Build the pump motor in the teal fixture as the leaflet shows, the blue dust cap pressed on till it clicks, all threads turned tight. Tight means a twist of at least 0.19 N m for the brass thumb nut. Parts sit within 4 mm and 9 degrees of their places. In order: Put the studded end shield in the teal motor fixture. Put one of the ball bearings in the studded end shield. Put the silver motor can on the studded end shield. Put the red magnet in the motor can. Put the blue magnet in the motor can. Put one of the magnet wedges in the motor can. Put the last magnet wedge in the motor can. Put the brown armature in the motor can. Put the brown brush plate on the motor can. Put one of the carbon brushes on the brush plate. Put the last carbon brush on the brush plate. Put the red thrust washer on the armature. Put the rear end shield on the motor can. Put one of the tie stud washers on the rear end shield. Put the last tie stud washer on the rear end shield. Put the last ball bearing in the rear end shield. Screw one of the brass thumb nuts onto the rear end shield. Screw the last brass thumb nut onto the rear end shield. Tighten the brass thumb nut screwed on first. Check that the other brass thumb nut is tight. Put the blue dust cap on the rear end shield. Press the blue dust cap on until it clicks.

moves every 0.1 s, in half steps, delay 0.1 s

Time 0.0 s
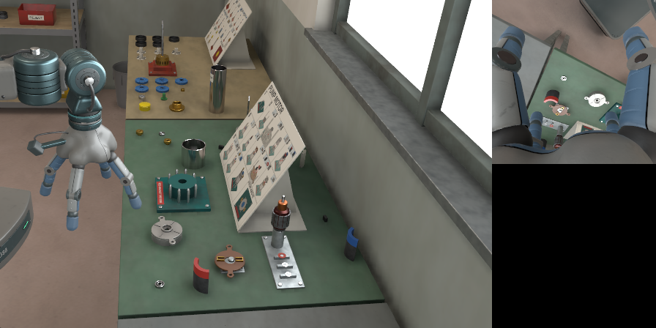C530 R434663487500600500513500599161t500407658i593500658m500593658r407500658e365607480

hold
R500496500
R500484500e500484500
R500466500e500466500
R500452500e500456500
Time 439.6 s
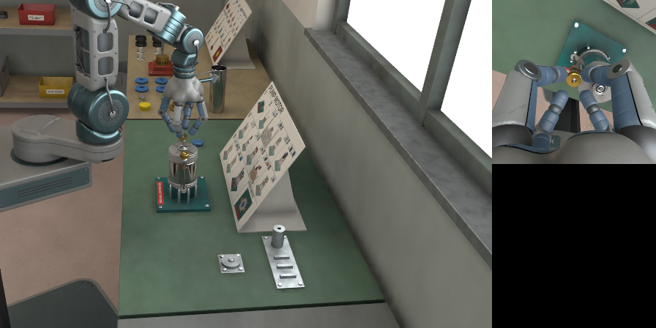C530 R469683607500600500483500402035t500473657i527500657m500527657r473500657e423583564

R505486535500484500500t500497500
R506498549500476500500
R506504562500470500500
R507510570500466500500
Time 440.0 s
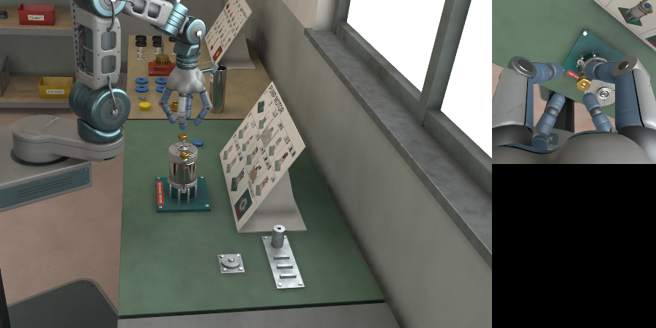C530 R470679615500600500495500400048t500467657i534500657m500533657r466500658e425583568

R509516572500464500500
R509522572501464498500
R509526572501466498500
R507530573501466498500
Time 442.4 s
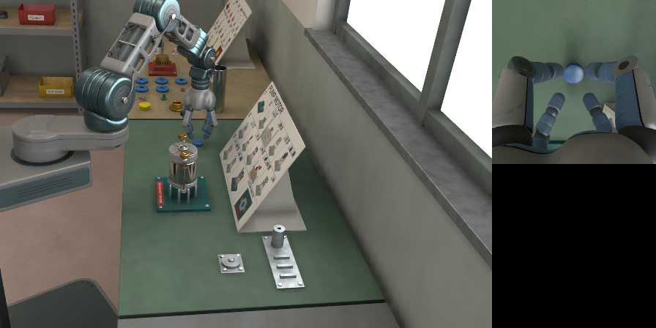C530 R476720673500600500581500441048t500467657i534500657m500533657r466500658e448609625

R500530500
R500514500
hold
hold
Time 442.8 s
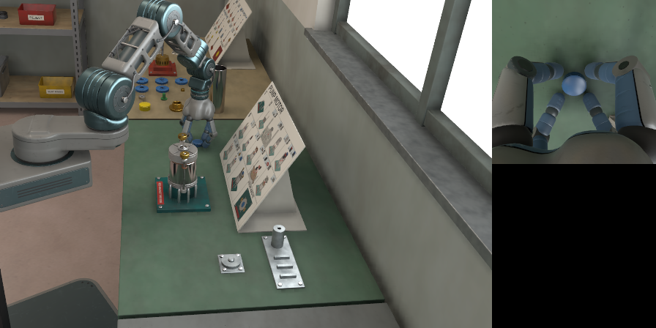C530 R476727673500600500581500441048t500467657i534500657m500533657r466500658e450613628

hold
Rt500505500i495500500m500495500r506500500
Ri490500500m500490500r510500500
Rt500505500m500494500r505500500
Rt500505500i496500500m500496500r505500500
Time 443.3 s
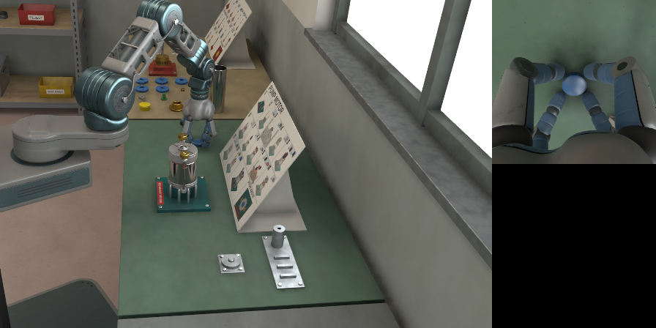C530 R476727673500600500581500441041t500470658i530500657m500530657r470500658e450613628

Rt500505500i497500500m500497500r503500500
Rt500502499i497500499m500496499r505500498
Rt500504498i492500497m500491497r509500496
Rt500506496i488500494m500488494r513500494
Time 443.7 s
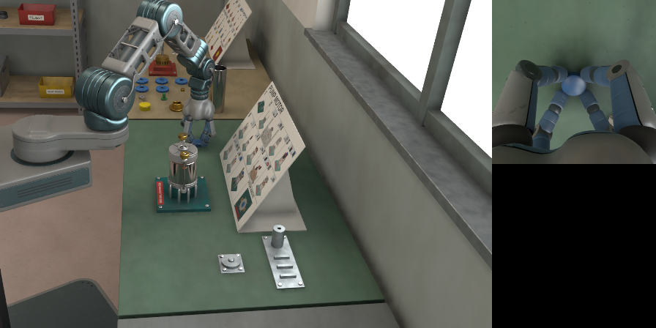C530 R476727673500600500581500441033t500474658i526500657m500526658r474500658e450612628

Ri488500495m500489495r512500495
hold
Rt500505498
hold
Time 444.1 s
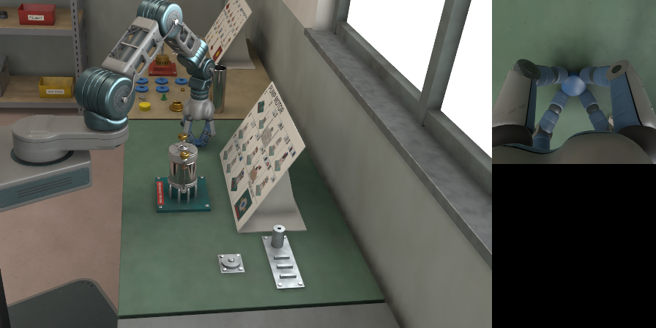C530 R476727673500600500581500441031t500474656i525500657m500524657r475500657e450613628

hold
R500486500
R501468498500498500500
R500442487500492500500
R498426470500486500500
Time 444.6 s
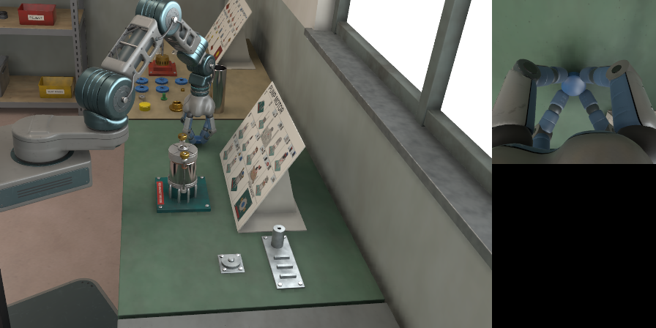C530 R476723673500600500582500443031t500474656i525500657m500524657r475500657e449611626

R499426448500478500500
R497436431499468502500
R498446423499464502500
R498452421499464502500
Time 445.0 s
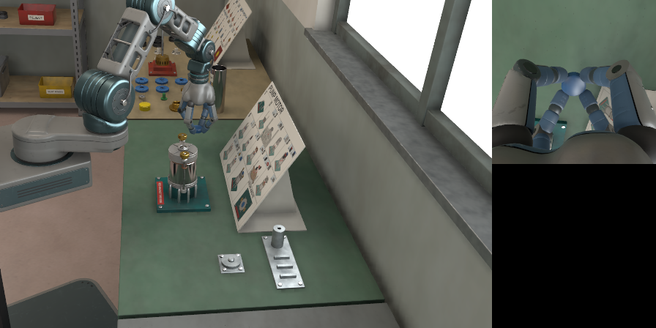C530 R476708661500600500591500459031t500474656i525500657m500524657r475500657e446600614

R498454421499464502500
R498454421500464500500
R498452421500464500500
R498450421499464502500
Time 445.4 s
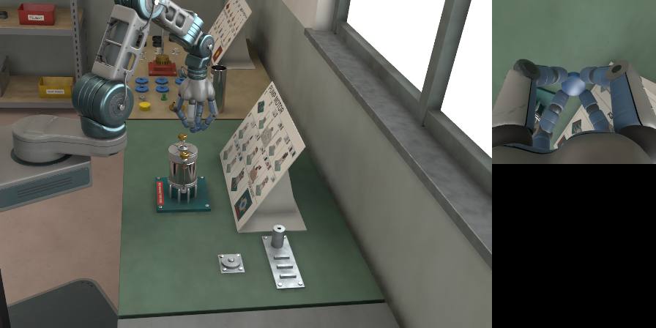C530 R475698644501600501599500485031t500474656i525500657m500524657r475500657e441592597

R498450421499464502500
R495450421497464500500
R493450420497464500500
R494450418499464502500
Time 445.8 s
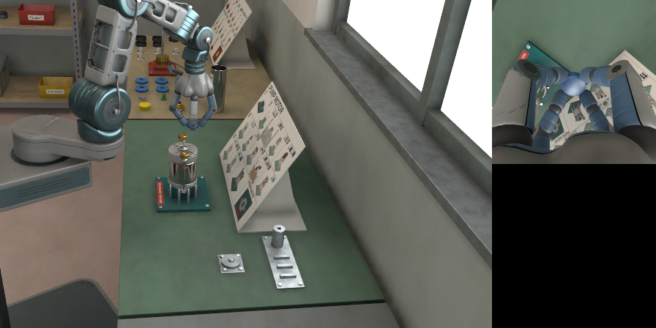C530 R474687627501600501599499512031t500474656i525500657m500524657r475500657e435586580

R493448417499464502500
R493448417499464502500
R491452416499464502500
R490460417499466502500
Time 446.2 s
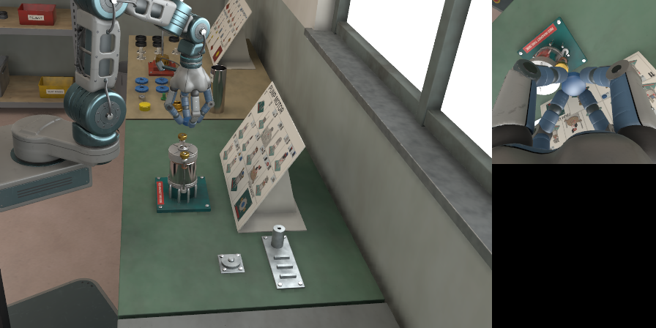C530 R473676609500600501592500538031t500474656i525500657m500524657r475500657e425584564

R490478427499472502500
R493500445497478500500
R497528469498486499500
R499544486500494500500e513500497
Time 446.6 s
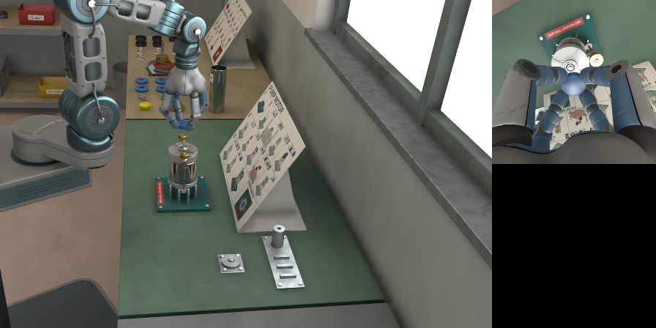C530 R471673595500600500583500555031t500474656i525500657m500524657r475500657e417583554

R499532494
R500512497500500500500t500504499i489499495m501489495r511499495
R499502502
hold
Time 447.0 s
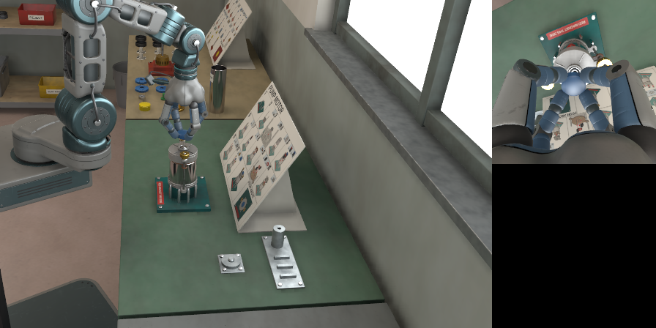C530 R471679594500600500582500557031t500474656i525500657m500524657r475500657e419583553

Ri489499495m501490495r511499495
Ri489499495m501490495r511499495
R502510501t500505498i489499495m501490495r511499495
R502528501i489499495m501490496r511499495
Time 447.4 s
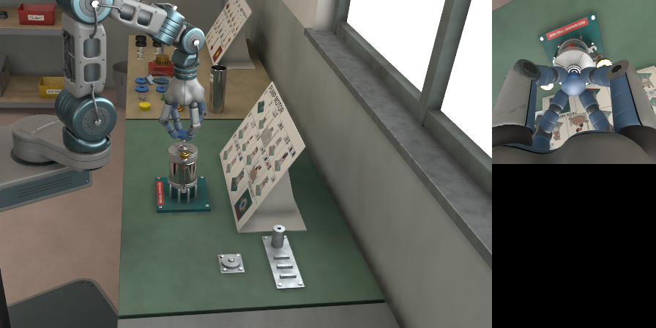C530 R471679594500600500582500557031t500474657i525500657m500524656r475500657e419583553

R502538501i489499495m501490496r511499495
R500532500i489499495m501490496r511499495
R500524500i489499495m501490496r511499495
R500518500i489499495m501490496r511498495
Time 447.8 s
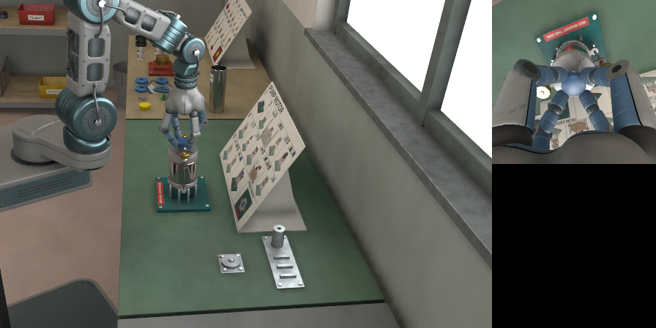C530 R471686594500600500582500557031t500474657i525500657m500524656r475500657e422583556

R500514500i489498496m501490496r511498496
Ri489498496m501490496r511498496
Ri489498496m501490496r511498496
Ri488498495m501490496r511498496
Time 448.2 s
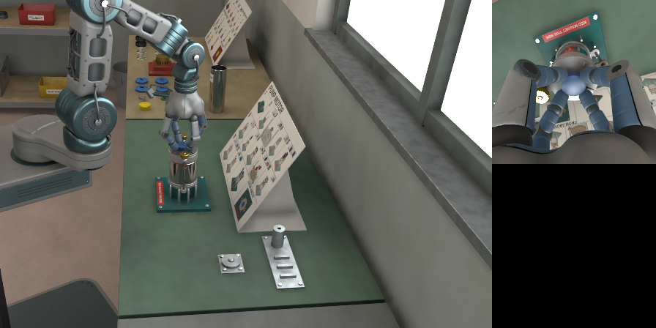C530 R471688594500600500582500557031t500474656i525500657m500524656r475500657e423584557

Ri488498495m501490496r511498496
Rt500502499i494499498m501495498r506499498
Rt500499500i501500500m500499500r500500499
Rt500498500i502500500m500502500r498500500
Rt500497500i504500500m500504500r496500500
Rr497500500
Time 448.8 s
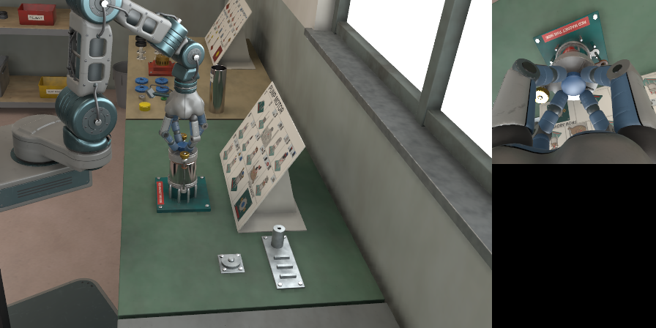C530 R471688594500600500582500557035t500472657i527500657m500526657r473500657e423584557

Ri503500500r497500500
Rt500499500i502500500m500502500r498500500
Rt500498500i502500500m500502500r498500500
hold
Rt500499501m500502501
R500494500i501500500
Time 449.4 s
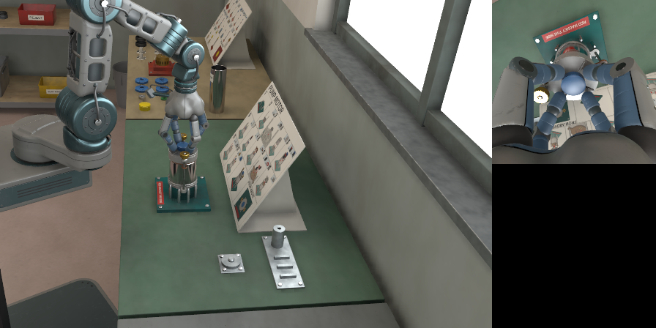C530 R471688594500600500582500557042t500469657i531500657m500530657r469500657e423584557

R500486500
R498480499
R498480499
R498484499
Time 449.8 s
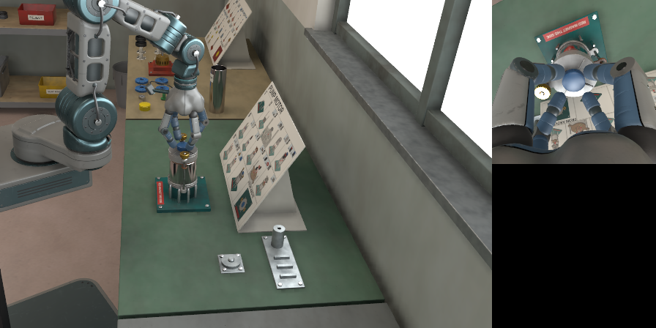C530 R471685594500600500582500557044t500469658i531500657m500531658r469500657e422583556

hold
R500498500
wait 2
Rt500505500i496500500m500495500r504500500
hold
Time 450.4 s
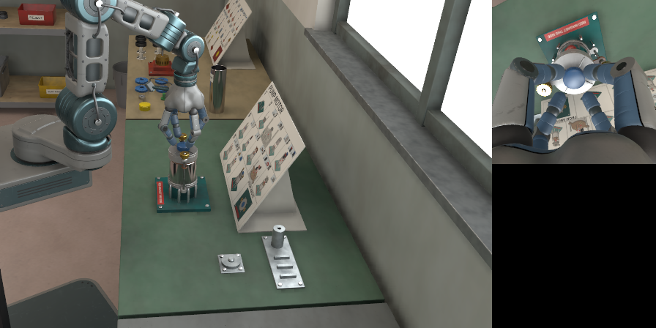C530 R471683594500600500582500557044t500469658i531500657m500531658r469500657e421583555

Rt500505500i496500500m500495500r504500500
Rt500505500i496500500m500494500r504500500
Rt500505500i496500500m500495500r504500500
Rt500505500i496500500m500494500r504500500
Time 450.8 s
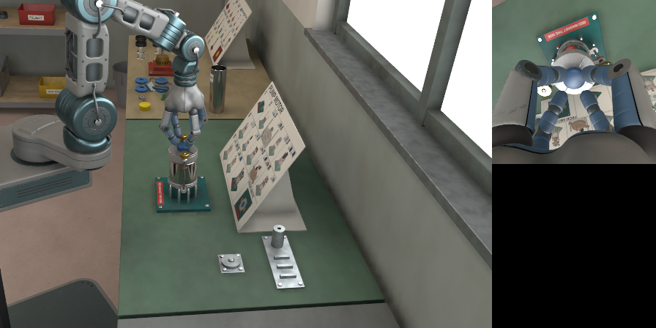C530 R471683594500600500582500557032t500475658i527500657m500526658r473500657e421583555

Rt500505500i496500500m500494500r504500500
Rt500505500i496500500m500494500r504500500
Rt500506500i496500500m500494500r504500500
Rt500506500i496500501m500494500r504500501
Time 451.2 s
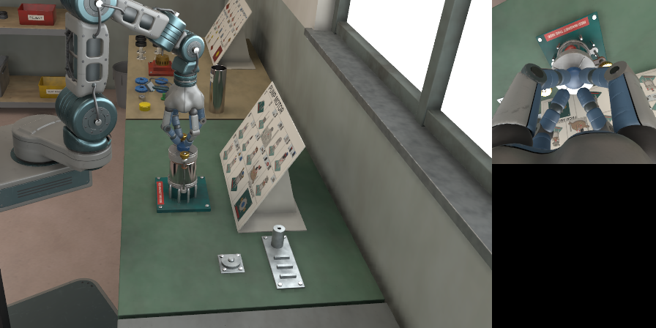C530 R471683594500600500582500557019t500481658i522500657m500519658r478500657e421583555

Rt500506499i496500500m500494499r504500500
Rt500506500i495500500m500494500r505500500
Rt500505500i495500500m500495500r506500500
Rt500505500i495500500m500495500r505500500
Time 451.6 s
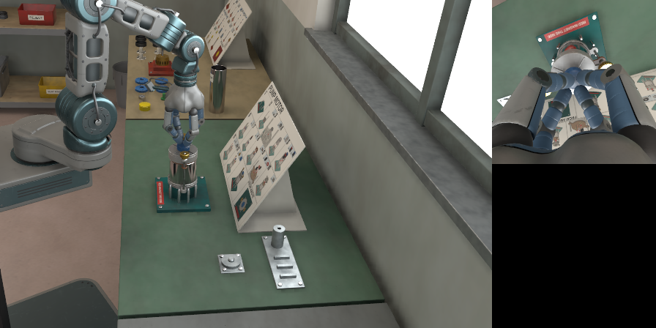C530 R471683594500600500582500557005t500488657i518500657m500512657r482500658e421583555

Rt500504500i495500500m500495500r505500500
Ri494500500r506500500
Ri494500499r507500499
Rt500503499i493500499r508500499
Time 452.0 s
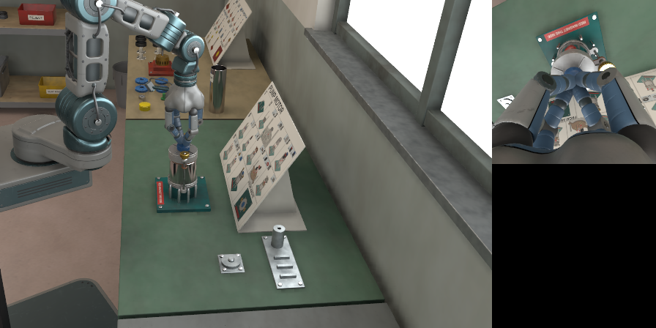C530 R471683594500600500582500557000t500492659i514500659m500509659r486500659e421583555

Rt500504498i495500497m500495497r505500497
Rt500506497i491500496m500491496r509500495
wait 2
R500506500m500492496r509500496
R500510500
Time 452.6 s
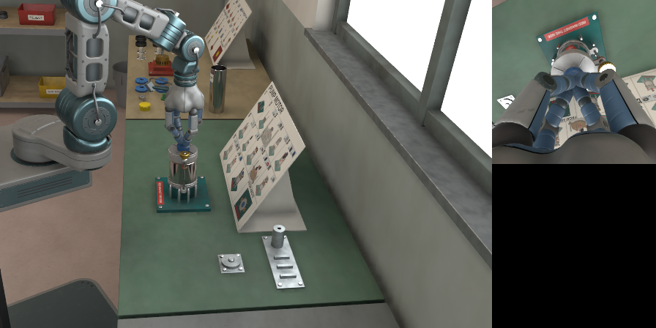C530 R471683594500600500582500557000t500492659i513500659m500508659r487500659e421583555

R500512500
R500514500i492500496
R500520500r508500496
R500524500
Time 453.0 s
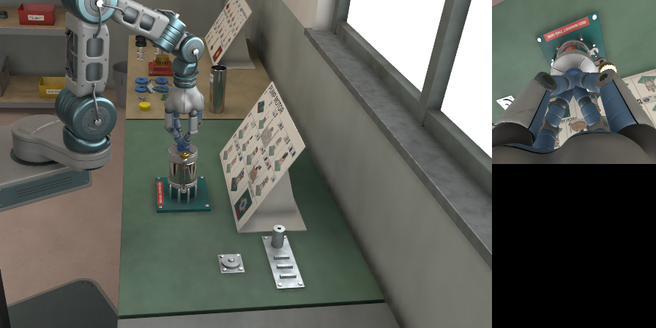C530 R471684594500600500582500557000t500492659i513500659m500508659r487500659e421583555

R500530500t500508495i488500493m500488493r513500493
R502532501t500515490i477500486m500477485r524500486
Rt500522486i467500478m500468477r533500478
hold
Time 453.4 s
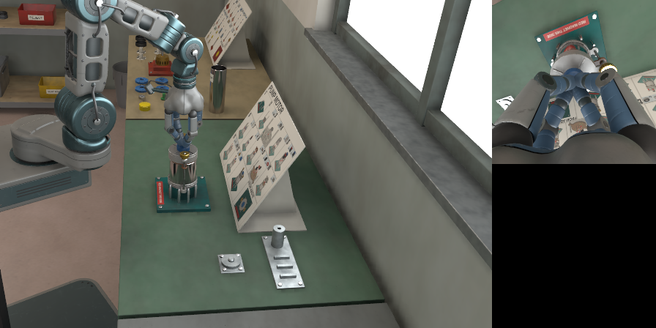C530 R471685594501600501583499556000t500493658i512500658m500508658r488500658e422583556

R498524499
R498516499i469500479
R498508499
R498502499
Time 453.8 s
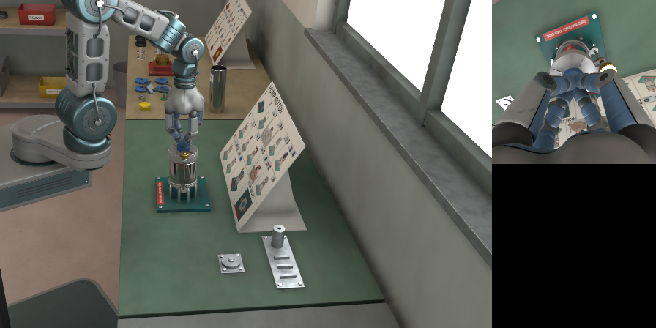C530 R471685594501600500582499557000t500493657i511500658m500507658r489500658e421583555

hold
hold
R496472499t500520487i470500480m500470479r531500479
R491440498t500503496i488500491m500489491r513500491
R475416495t500470502i524500501m500527501r476500501
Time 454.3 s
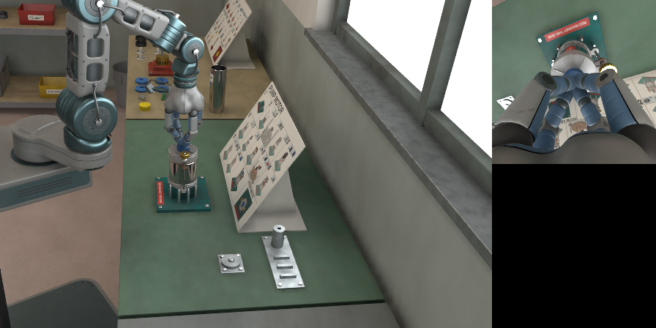C530 R470683594500600500582500557000t500493658i511500658m500507658r489500658e420583555

R461410494t500451502i545500501m500554501r455500501
R457418493t500449501i549500501m500551501r449500500
R463434495t500466498i537500499m500538499
R478462498
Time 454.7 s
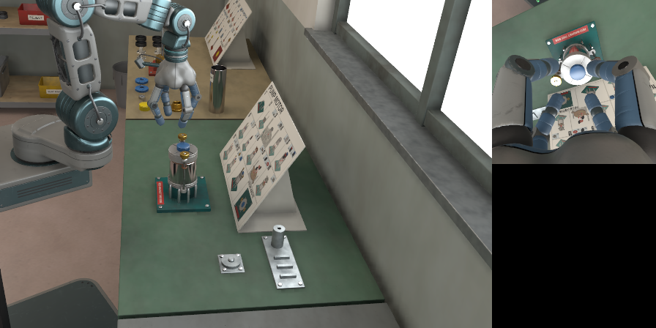C530 R465667593501600501582499557060t500459660i538500659m500538660r463500660e410584546

hold
Rm500503499
hold
hold
